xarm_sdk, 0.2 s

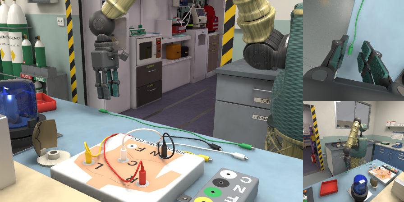R 523 -608 79, 1 8 -100, 100 0 1, 32. Base. Camera 1273 105 360, -78 -55 -29, -58 82 0
arm.set_servo_cartesian([523.1, -607.8, 79.2, 179.6, -4.5, 90.3])
arm.set_gripper_position(245)
base.move(0.0, 0.0, 0.0)

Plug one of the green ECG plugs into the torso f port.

arm.set_servo_cartesian([521.4, -610.7, 53.8, 180.1, 0.1, 90.8])
